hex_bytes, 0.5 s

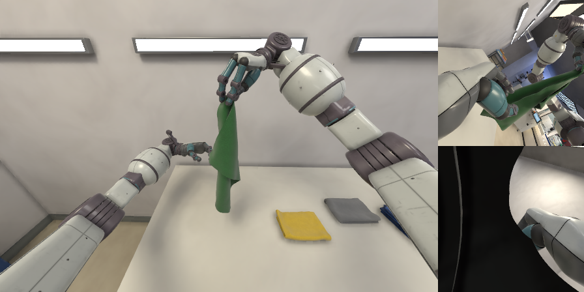R 28 95 444, -50 83 -26, -56 -53 -64, 0, tips 18 49 153, 31 60 154, 7 65 155. L -67 373 549, 43 -5 -90, -90 0 -43, 33, tips 21 -32 153, 30 -84 155, 6 -85 154. Base. Head 0 30. Camera 1524, 0 50 87, 100 0 0

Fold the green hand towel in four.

7E685677D80A7E682AFFF8008008008008008008008008004B07D477497F7FF81BB9F800800800800800800800800800800800800800800
